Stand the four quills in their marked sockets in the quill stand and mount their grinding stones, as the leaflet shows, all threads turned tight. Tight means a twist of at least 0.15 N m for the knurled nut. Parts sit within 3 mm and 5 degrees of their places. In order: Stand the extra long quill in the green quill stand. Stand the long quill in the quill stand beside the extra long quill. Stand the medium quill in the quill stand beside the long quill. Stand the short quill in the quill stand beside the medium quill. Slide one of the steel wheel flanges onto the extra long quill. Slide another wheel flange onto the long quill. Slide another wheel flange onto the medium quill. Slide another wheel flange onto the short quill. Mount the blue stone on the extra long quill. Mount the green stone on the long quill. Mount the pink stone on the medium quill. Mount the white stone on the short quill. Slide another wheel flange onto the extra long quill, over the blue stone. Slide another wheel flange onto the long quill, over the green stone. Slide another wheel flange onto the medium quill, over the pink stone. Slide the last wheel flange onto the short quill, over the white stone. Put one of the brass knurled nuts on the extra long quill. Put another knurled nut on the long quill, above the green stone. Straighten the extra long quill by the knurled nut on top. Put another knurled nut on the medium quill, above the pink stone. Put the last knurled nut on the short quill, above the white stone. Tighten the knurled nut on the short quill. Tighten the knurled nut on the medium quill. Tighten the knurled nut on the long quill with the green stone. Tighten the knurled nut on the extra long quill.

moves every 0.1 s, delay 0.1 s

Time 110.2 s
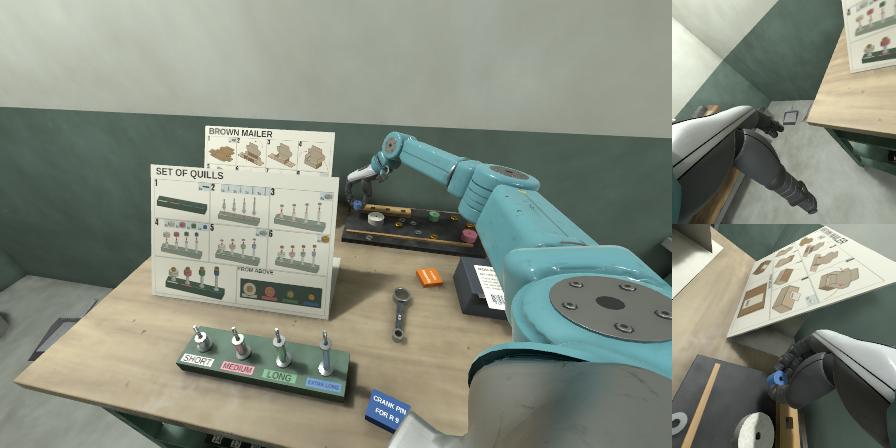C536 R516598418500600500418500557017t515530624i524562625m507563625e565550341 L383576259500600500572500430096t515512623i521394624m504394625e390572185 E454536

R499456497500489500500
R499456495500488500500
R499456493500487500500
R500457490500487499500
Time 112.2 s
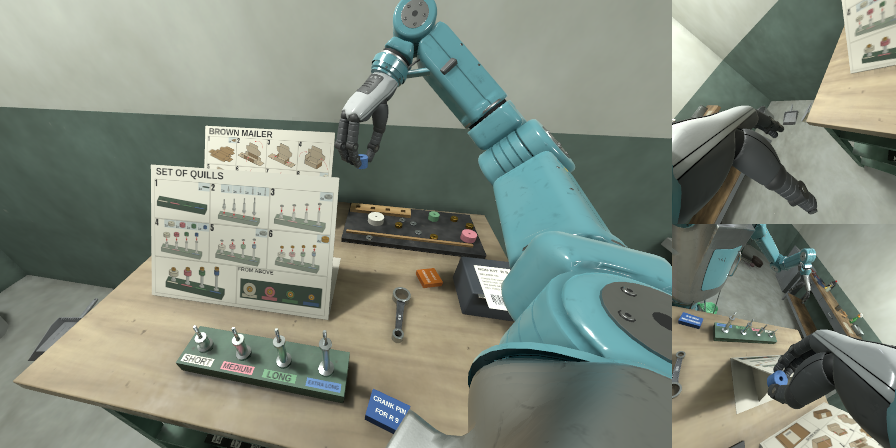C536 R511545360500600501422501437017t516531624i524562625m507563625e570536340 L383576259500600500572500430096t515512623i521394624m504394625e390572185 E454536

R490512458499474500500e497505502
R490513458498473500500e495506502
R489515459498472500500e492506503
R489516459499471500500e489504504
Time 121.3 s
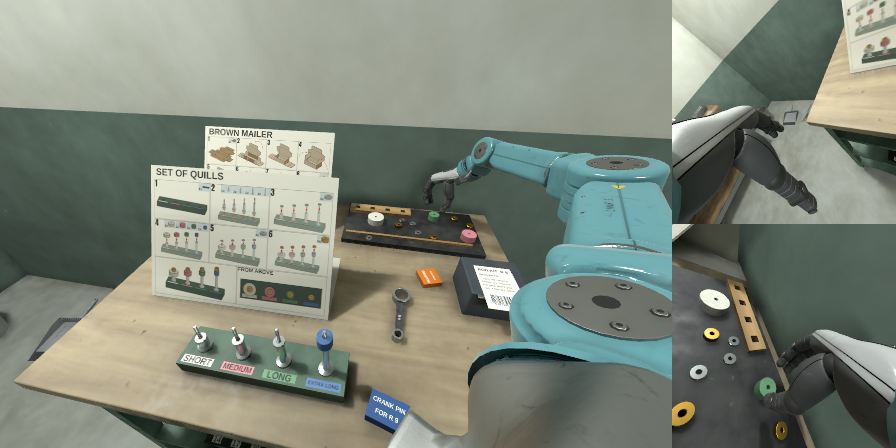C536 R578606417500600499463500593043t515518624i524576625m506576625e593542326 L383576259500600500572500430096t515512623i521394624m504394625e390573185 E454536

R499508500
hold
hold
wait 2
R500508500t500505500i500496500m500495500
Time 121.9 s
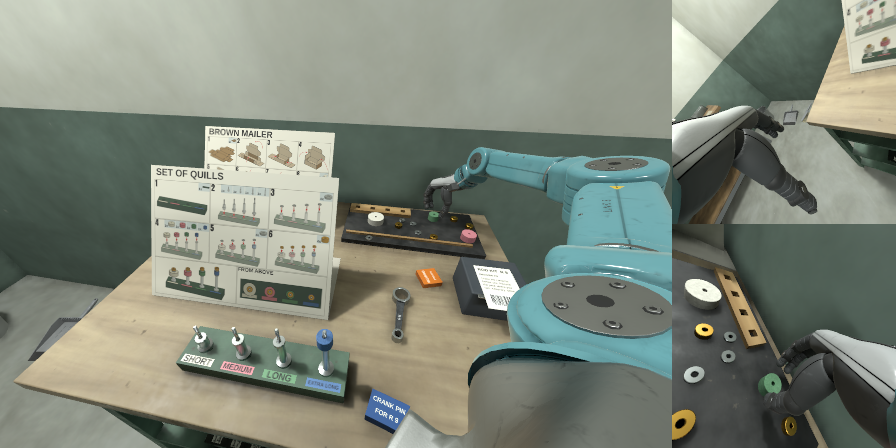C536 R578608417500600500466500594043t515518624i524576625m506576625e594542326 L383576259500600500572500430096t515512623i521394624m504394625e390573185 E454536

R500515499
R500513500t500505500i500496500m500495500
R500506500t500504500i500496500m500495500
Rt500503500i500496500m500495500
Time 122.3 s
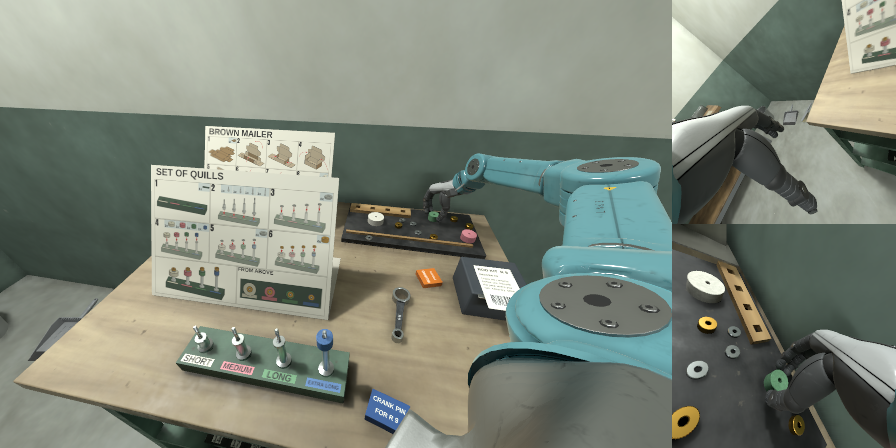C536 R578612417500600500466500594033t516523624i524571625m506570625e593543327 L383576259500600500572500430096t515512623i521394624m504394625e390572185 E454536

Rt500503500i500496500m500495500
Rt500504500i500496500m500494500
Rt499499500i500496500m500500499
Ri500496500
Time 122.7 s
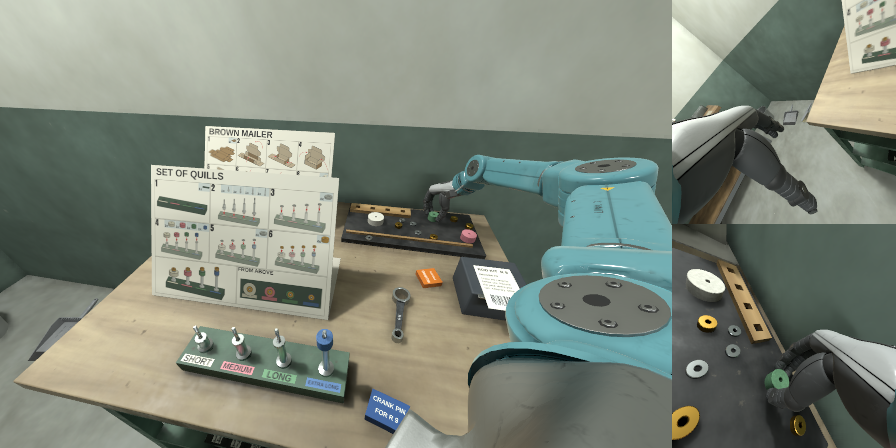C536 R578612417500600500466499594027t516525624i524567625m506566626e593543327 L383576259500600500572500430096t515512623i521394624m504394625e390573185 E454536

Rt500504499i499500500m500496499
Rt501511498i499498499m500493499
R500499499t501512498
R497490496500495500500t501512498i500496499m500494498
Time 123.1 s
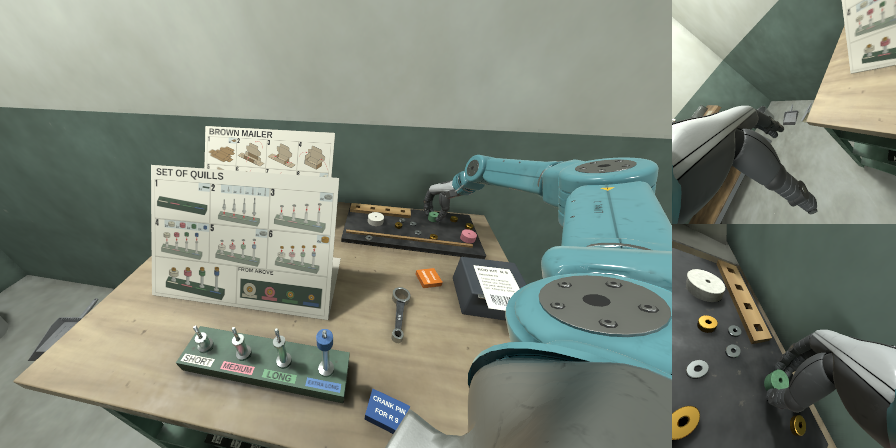C536 R578612417500600500466500594026t515525624i523565625m506565626e593543326 L383576259500600500572500430096t515512623i521394624m504394625e390573185 E454536

R492480491500488500500m500493497
R482477480500480500500
R472481469499473500500
R467484463499470500500t501512497i499496499
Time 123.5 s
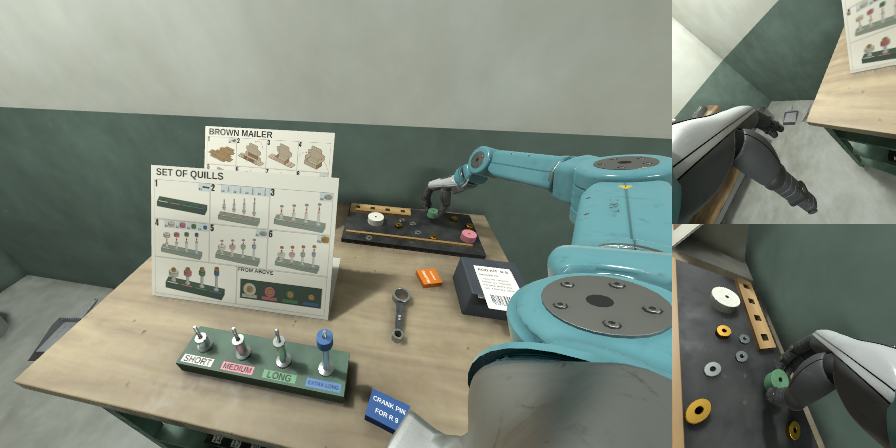C536 R573605411500600500447500585025t516526625i524565625m507565625e598539322 L383576259500600500572500430096t515512623i521394624m504394625e390573185 E454536

R465486462500469500500t501514496i499495498m499492497
R464487461500469501500t501516496i499494499
R464487460499469501500m500491497
R464486460499470500500
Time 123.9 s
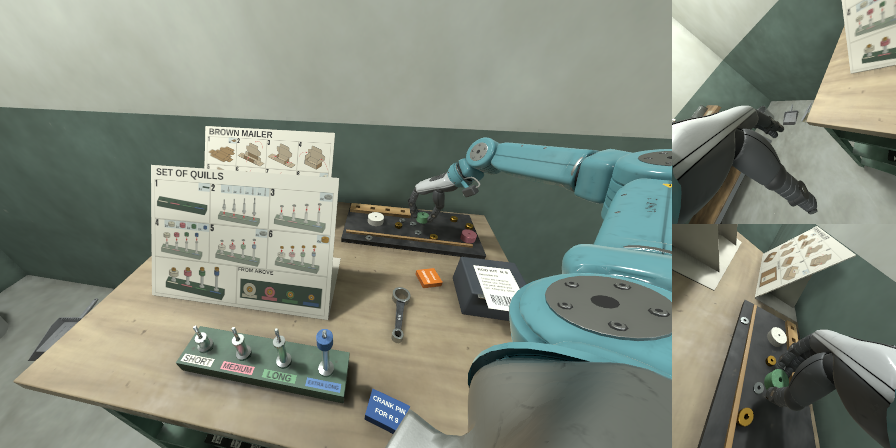C536 R558599394500600501415500553024t516526624i524565625m506565625e602537317 L383576259500600500572500430096t515512623i521394624m504394625e390573185 E454536

R464486461499469500500i499493498
R465487461499469500500
R465487460499469501500
R464487460499469501500
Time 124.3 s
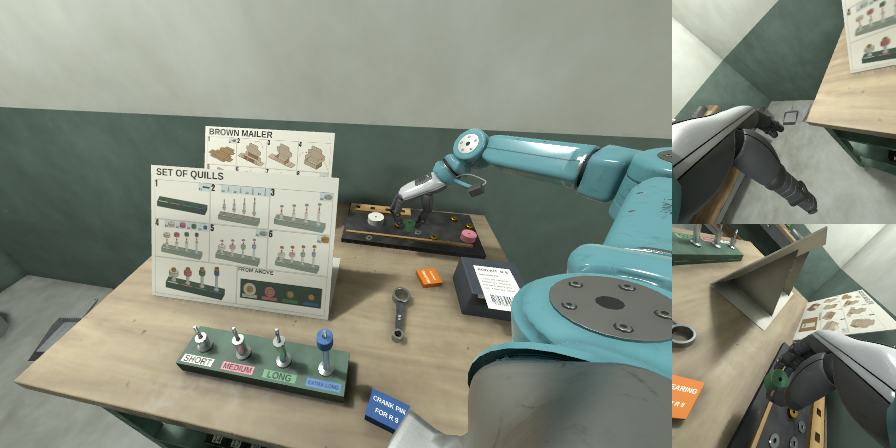C536 R543593378501600501401501511024t516526624i524565625m507565626e602536317 L383576259500600500572500430096t515512623i521394624m504394625e390572185 E454536

R464487461499469500500
R464487461499469500500
R464487461499469500500
R464486460499470500500
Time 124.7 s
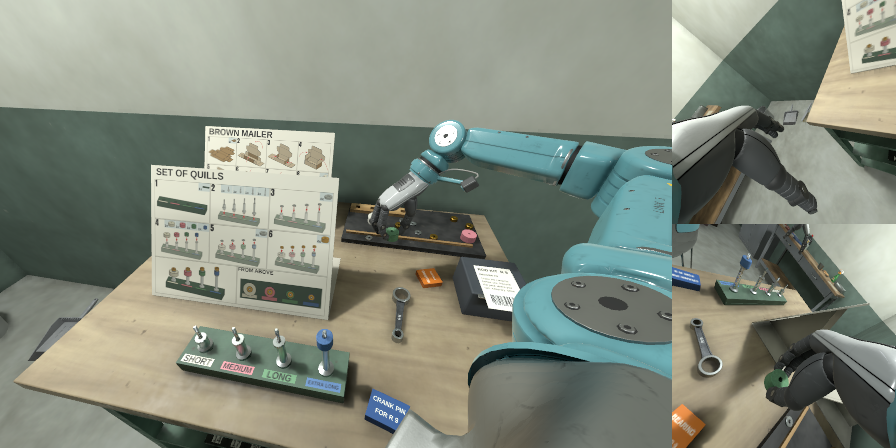C536 R528588361500600500406500466024t516526624i524565625m507565626e597538322 L383576259500600500572500430096t515512623i521394624m504394625e390572185 E454536

R464486460499470500500
R465487461499469501500
R465488461499469501500
R465487461500470500500t500513497i499495499e464506525
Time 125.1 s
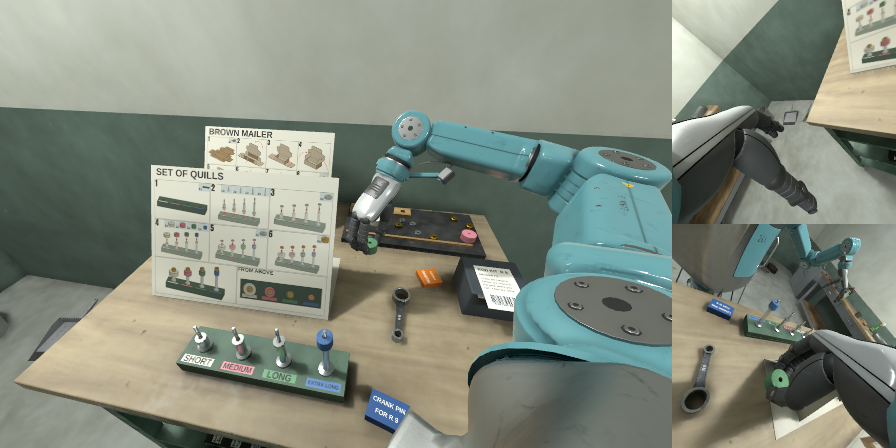C536 R513582344500600500430500428024t516526624i524565625m507565626e587542331 L383576259500600500572500430096t515512623i521394624m504394625e390572185 E454536

R464486461500470500500t500511497i499497499m499493497e457505525
R465486461500470500500e451505524
R465488461499472500500e448504521
R465487461499480500500t500513497i499495499m500492497
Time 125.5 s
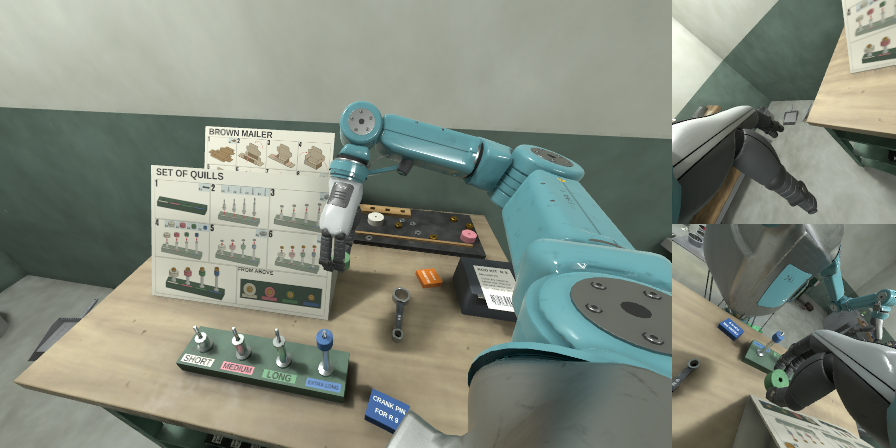C536 R500577329500600501463501407025t516526624i524565625m506565625e572544339 L383576259500600500572500430096t515512623i521394624m504394625e390572185 E454536

R465488461499490500500
R467491462t500514497m500491497
R469497465t500515496i499494498
R474507471t500516496m500491496
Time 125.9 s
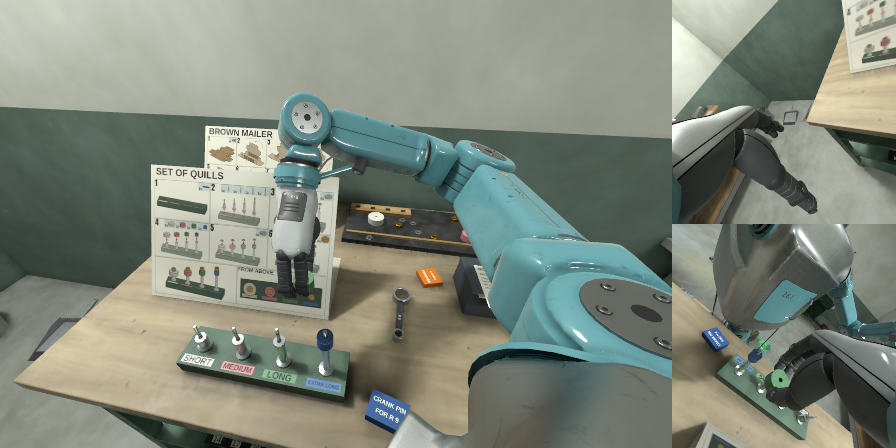C536 R484572311501600500482500402024t516526624i524565625m506565625e549544345 L383576259500600500572500430096t515512623i521394624m504394625e390572185 E454536

R480518478e480505500
R489524488
R497524496
R500516500
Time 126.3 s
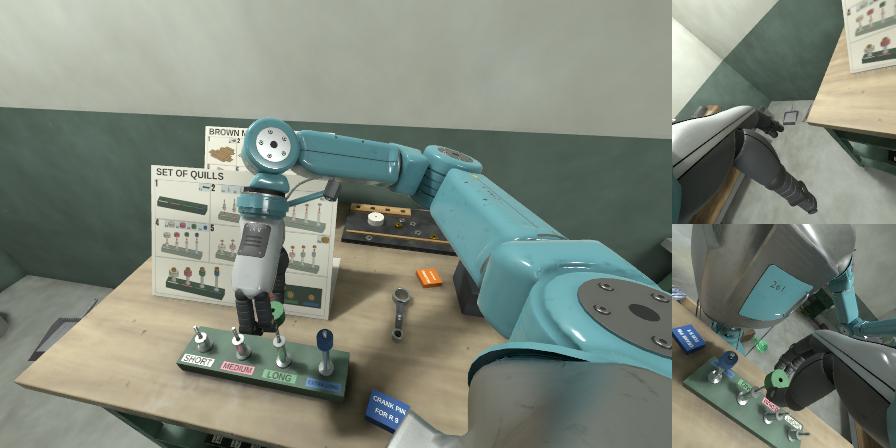C536 R476580303501600500482500402024t515526624i523565625m507565625e544548345 L383576259500600500572500430096t515512623i521394624m504394625e390573185 E454536

hold
R500500500
hold
hold
R500500500
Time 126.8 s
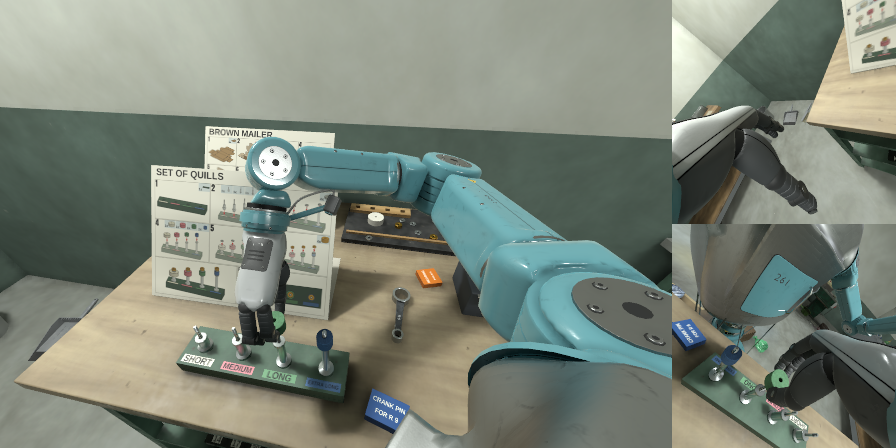C536 R477582303500600500481500402024t515526624i523565625m507565625e544549345 L383576259500600500572500430096t515512623i521394624m504394625e390573185 E454536

R500501500
R500503500
R500505500
R500506500
R500506500
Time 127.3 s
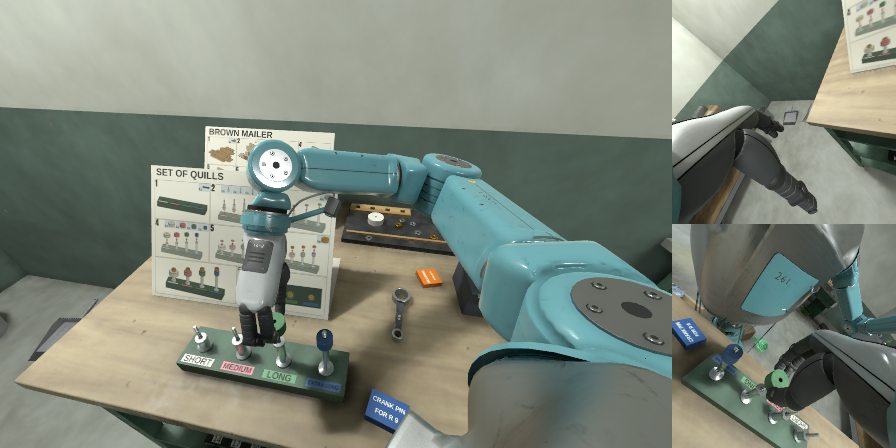C536 R477584303500600500481500402024t515526624i523565625m507565625e544549345 L383576259500600500572500430096t515512623i521394624m504394625e390573185 E454536

R500506500
R500506500
R500506500
R500506500
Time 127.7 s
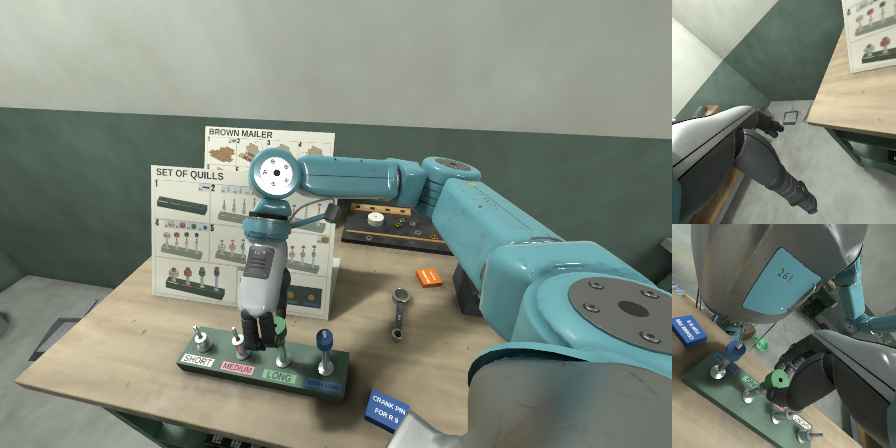C536 R477586303500600500481500402024t515526624i523565625m507565625e545551345 L383576259500600500572500430096t515512623i521394624m504394625e390573185 E454536

R500505500
R500505500
R500506500
R500506500
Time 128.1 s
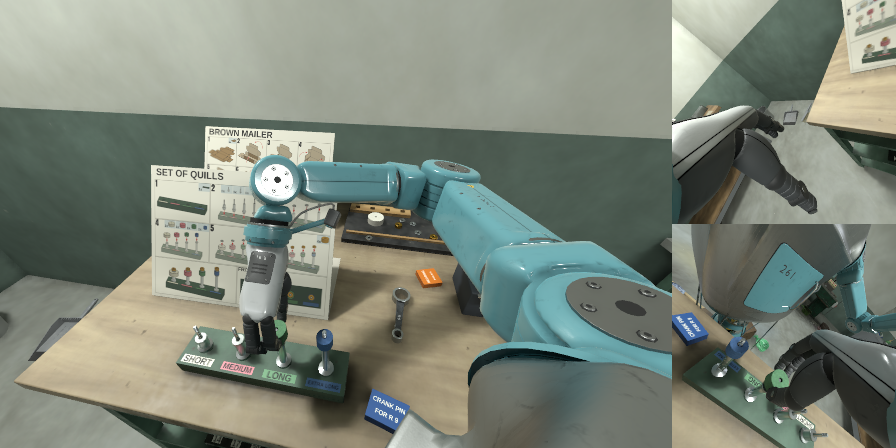C536 R477589303500600499481500402024t515526624i523565625m507565625e545552344 L383576259500600500572500430096t515512623i521394624m504394625e390573185 E454536

R500506500
R500506500
R500505500
R500503500
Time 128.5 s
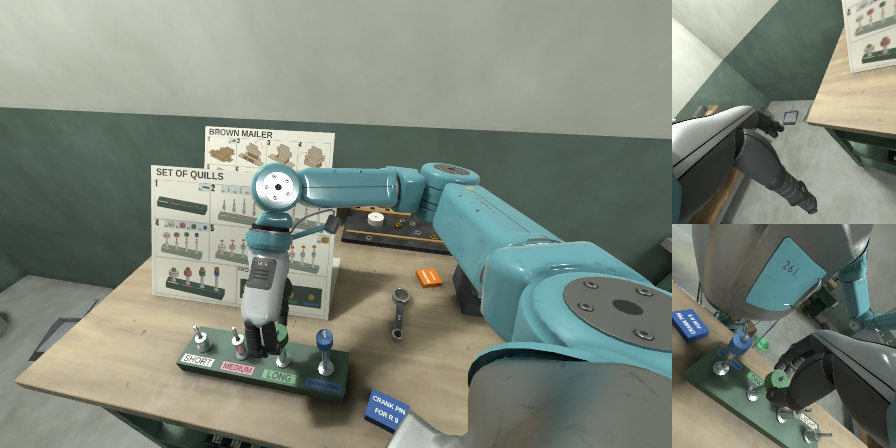C536 R477592303500600500481500402024t515526624i523565625m507565625e545553344 L383576259500600500572500430096t515512623i521394624m504394625e390573185 E454536

hold
hold
hold
R500499500t500509498i500497499m500494498
R500498500t500501500i500499500m500499500
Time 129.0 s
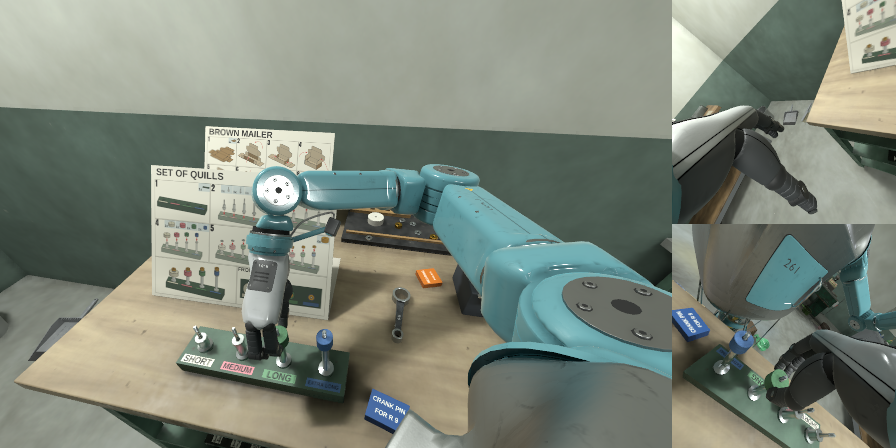C536 R477592303500600500481500402024t516526624i524565625m507565625e545553344 L383576259500600500572500430096t515512623i521394624m504394625e390573185 E454536

R500496500t500499500i500501500m500501500
R500493500t500499500i500502500m500502500
R500481500t500499500i500503500m500502500
R501469501t500498500i500503500m500502500e497484502
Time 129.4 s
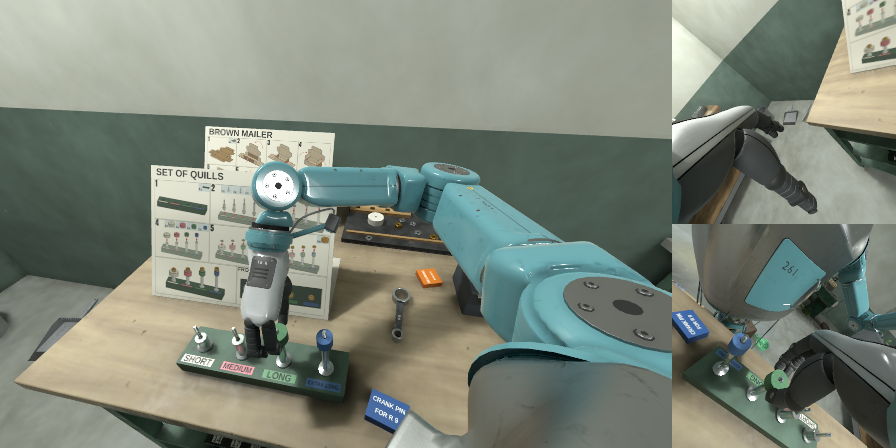C536 R477588303500600500481500402029t515524625i524567625m507567626e545551344 L383576259500600500572500430096t515512623i521394624m504394625e390573185 E454536

R507463508t500493500i500508500m500508500
R515465516t500490500i500511500m500512500
R525477527
R532491536t500496500
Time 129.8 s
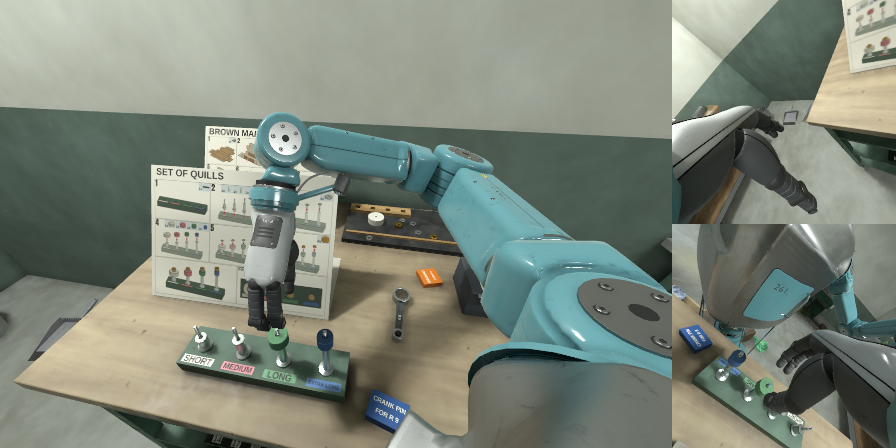C536 R481575308500600500481500402046t515516625i524577625m507577626e547546345 L383576259500600500572500430096t515512623i521394624m504394625e390572185 E454536

R536501540500503500500
R537505541500507499500
R538507542500514499500e547495486
R537508542501520499500
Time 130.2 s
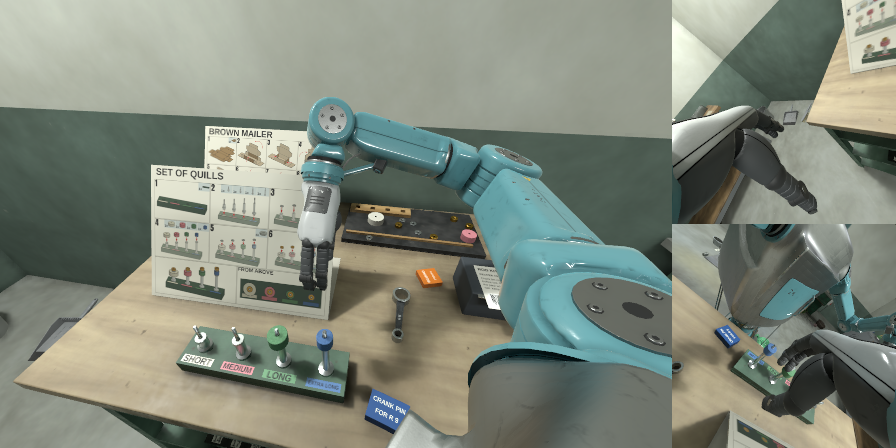C536 R498575327500600499471499404051t515514625i524579625m507580626e569544340 L383576259500600500572500430096t515512623i521394624m504394625e390572185 E454536

R538507542501523500500
R538507541500524500500
R539508540500524499500
R539508539501524499500
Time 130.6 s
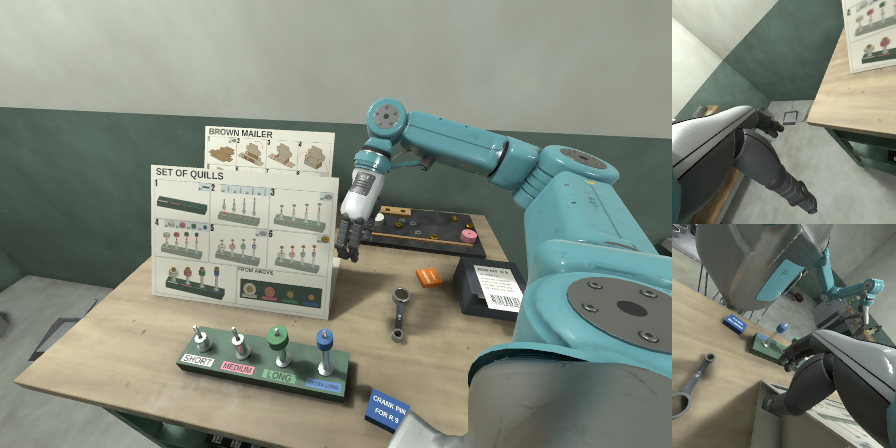C536 R515579345500600499440499420051t515514625i524579625m507580626e586542332 L383576259500600500572500430096t515512623i521394624m504394625e390572185 E454536

R541508538501523500500
R542508537501523500500
R543508535500524499500
R544508533500524499500
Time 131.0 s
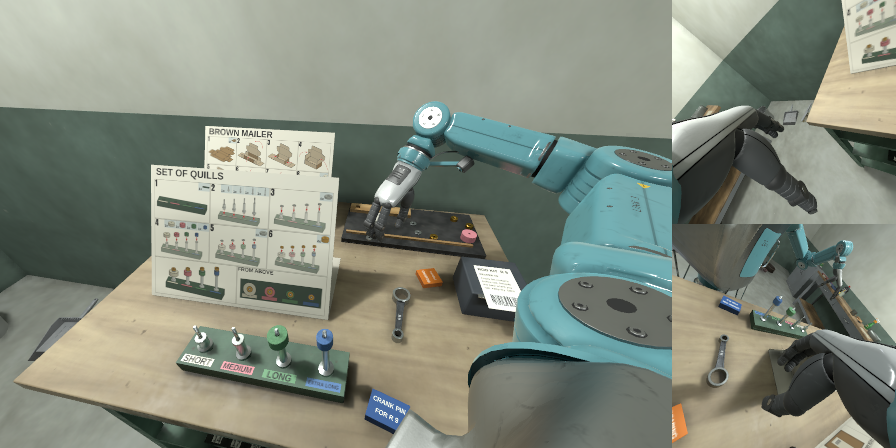C536 R532582360500600499416499446051t515514625i524579625m507580626e596539324 L383576259500600500572500430096t515512623i521394624m504394625e390572185 E454536

R545508532501523500500
R546508531501523500500e512497487
R548509528500524499500e511499487
R549509526500524499500
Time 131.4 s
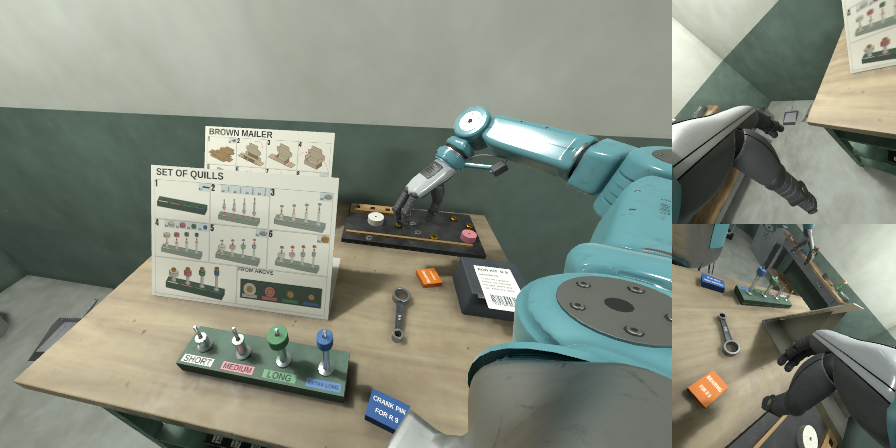C536 R552586374500600499402499478051t515514625i524579625m507580626e601537318 L383576259500600500572500430096t515512623i521394624m504394625e390573185 E454536

R550509524501523499500
R551510522501523500500
R551509521501524500500
R551510520500524499500
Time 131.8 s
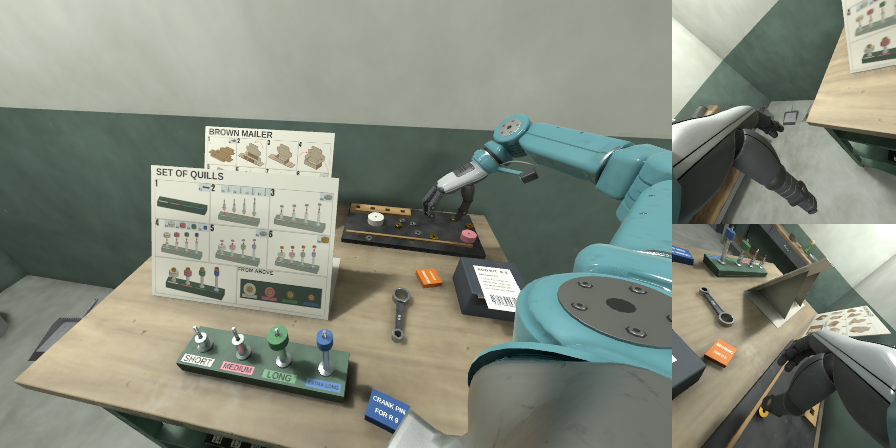C536 R574590383499600500401499513051t515514625i524579625m507580626e604537314 L383576259500600500572500430096t515512623i521394624m504394625e390573185 E454536

R547513519500524499500
R542517517500523499500
R534523514501523499500
R525528510501523499500
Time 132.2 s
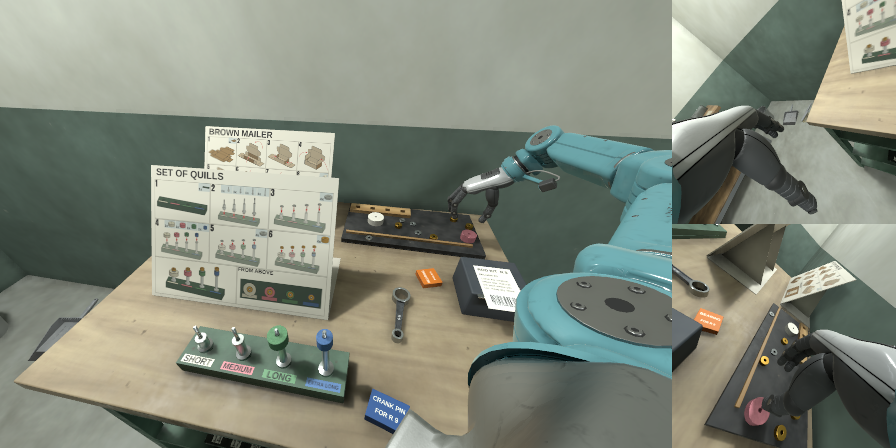C536 R592597391500600500411500546051t515514625i524579625m507580626e604538314 L383576259500600500572500430096t515512623i521394624m504394625e390573185 E454536

R514529506500520500500
R505526502500515500500
R500516500
R500506500501502500500
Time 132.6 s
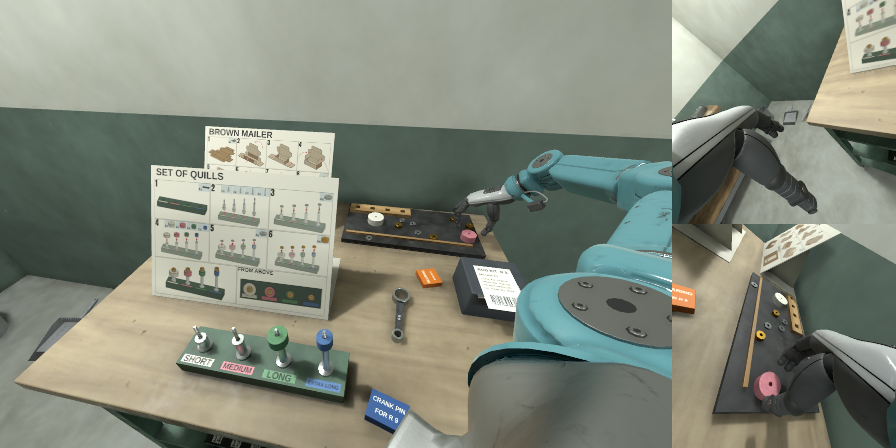C536 R596607392500600499424500564051t515514625i524579625m507580626e605538313 L383576259500600500572500430096t515512623i521394624m504394625e390573185 E454536

hold
hold
R500508499t500505500i500497500m500497500
R500515499t500507500i500495500m500494500
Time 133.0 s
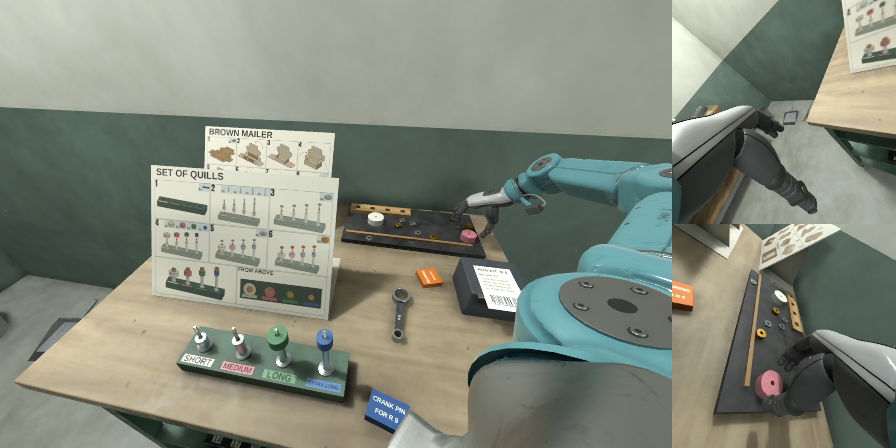C536 R596608392500600500424499565051t515514625i524579625m507580626e605539312 L383576259500600500572500430096t515512623i521394624m504394625e390573185 E454536

R500513500
R500506500t500505500i500495500m500494500
Rt500504500i500495500m500494500
Rt500505500i500495500m500494500
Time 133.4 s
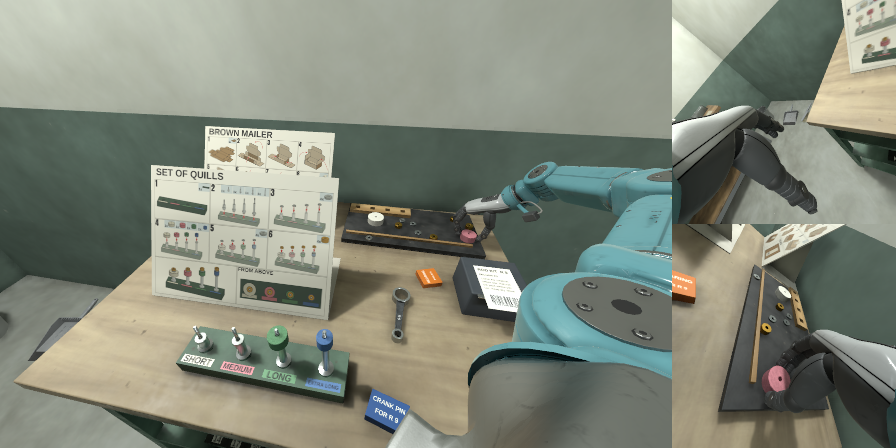C536 R596612392500600500424499565036t515521625i524572625m507572626e605540313 L383576259500600500572500430096t515512623i521394624m504394625e390573185 E454536

Rt500500499i500495500m500499499
Rt500505499i500499500m500497499
Rt500511497i499497499m500495498
Rt501518497i499495499m499492498
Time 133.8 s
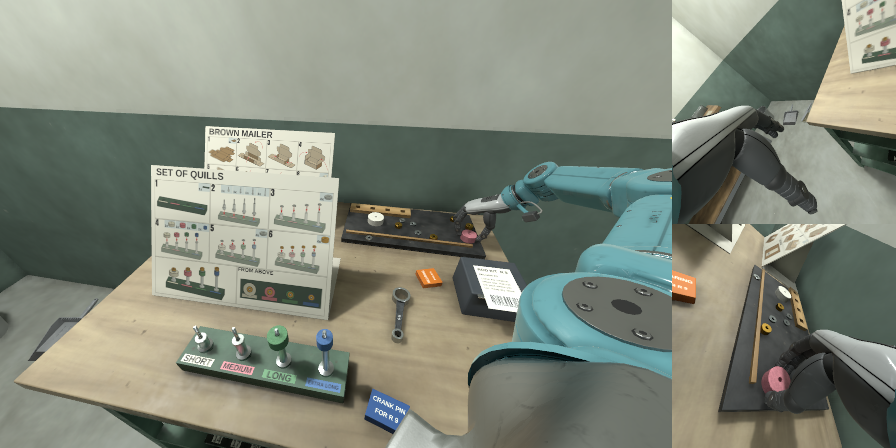C536 R596612392500600500424500565034t515521624i524571625m507571625e605540313 L383576259500600500572500430096t515512623i521394624m504394625e390573185 E454536

Rt501517496i499494498
R499498500i499493498m500491497
R498488499500497500500m500491497
R495477496500492499500i499493499
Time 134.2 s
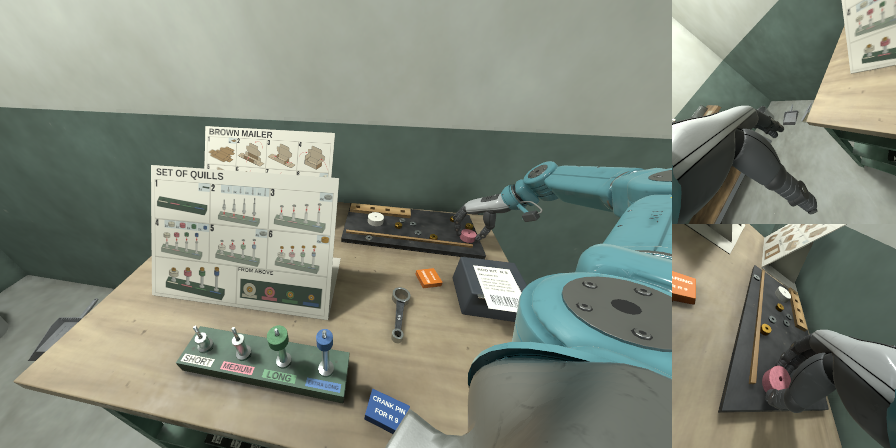C536 R595610392500600500423499563033t515523624i524570625m506571625e605539313 L383576259500600500572500430096t515512623i521394624m504394625e390573185 E454536

R484473487500485500500
R472476477500480500500
R463482471500478500500
R460487468499478500500
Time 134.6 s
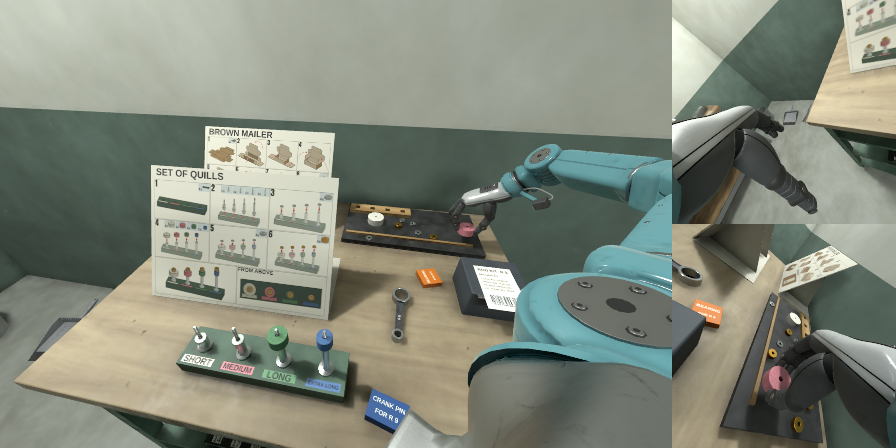C536 R585600383500600501409500541033t515523624i524571625m506571625e608536308 L383576259500600500572500430096t515512623i521394624m504394625e390573185 E454536

R459490466499478500500
R458490466499478500500
R457490466499477501500
R458490467499477501500
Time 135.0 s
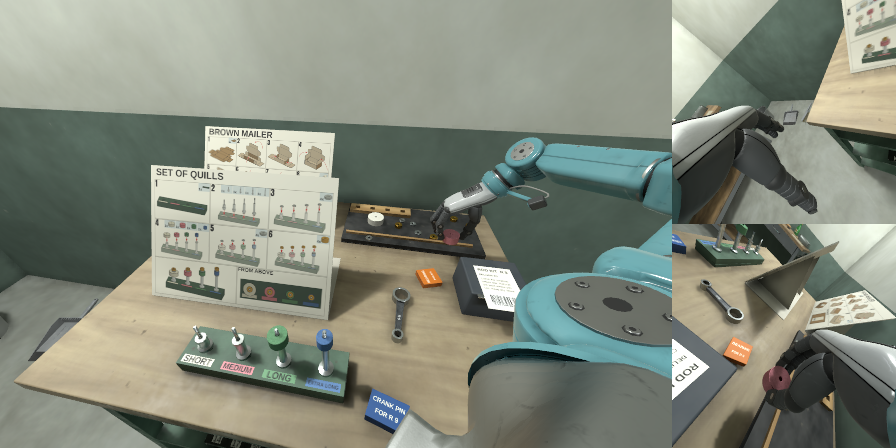C536 R567596369501600500400501510033t515523624i524571625m506571625e610533304 L383576259500600500572500430096t515512623i521394624m504394625e390573185 E454536

R458490467500478501500
R457490467500478501500
R456490468499478501500
R455491469499478500500
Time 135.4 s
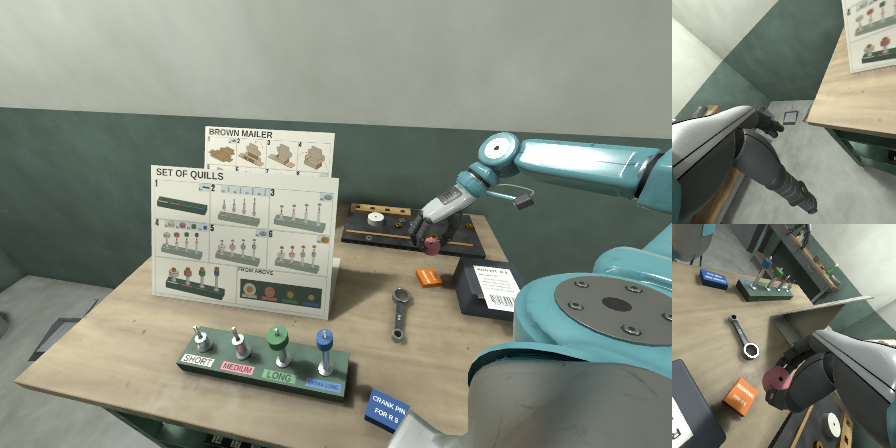C536 R549592355500600501403500477033t515523624i524571625m506571625e609533305 L383576259500600500572500430096t515512623i521394624m504394625e390573185 E454536

R456491470499478500500
R456490470499477501500
R455490471499478501500
R454490472499478500500
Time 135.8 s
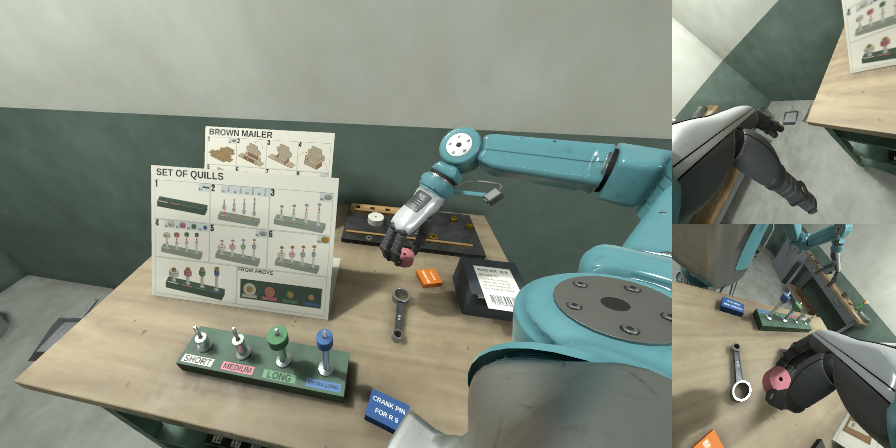C536 R530588342500600500415500447033t515523624i524571625m506571625e604535314 L383576259500600500572500430096t515512623i521394624m504394625e390573185 E454536

R454490473500478500500
R453490474500478501500
R453490475499478501500
R453490476499478500500
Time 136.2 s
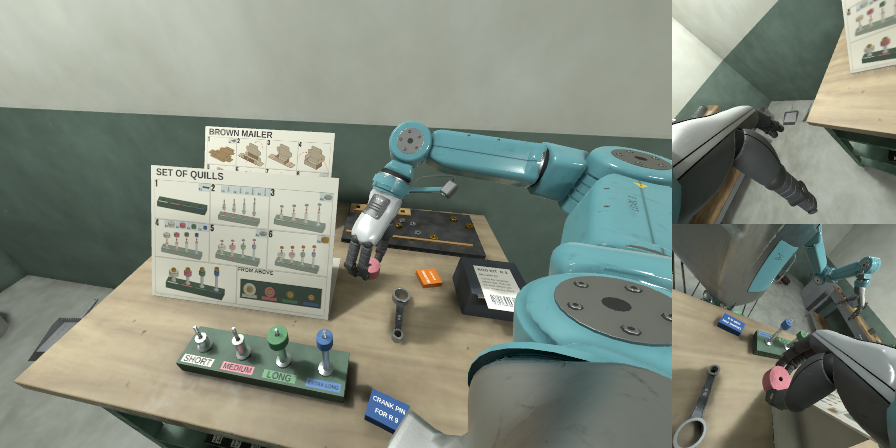C536 R510583331500600500437500422033t515523624i524571625m506571625e589542330 L383576259500600500572500430096t515512623i521394624m504394625e390573185 E454536

R452490477500478500500e443513534
R451490477500478501500
R452490477500478501500
R452490477500478501500
